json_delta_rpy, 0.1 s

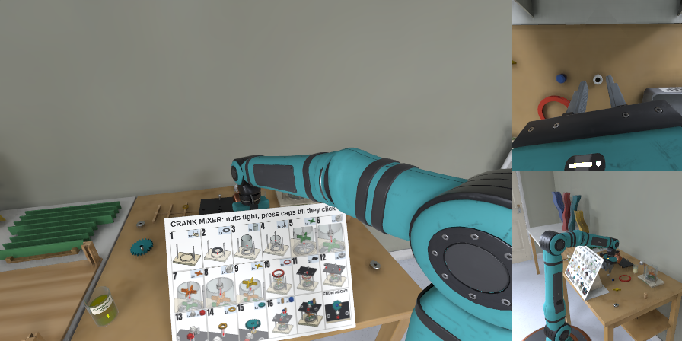R 505 300 850, -19 -10 -98, -43 90 0, 34. Base. Camera -66 252 1393, 88 6 -47, 7 -100 -1

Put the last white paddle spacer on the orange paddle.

{"arm": {"position": {"x": 0.9, "y": 0.5, "z": -9.1}}}
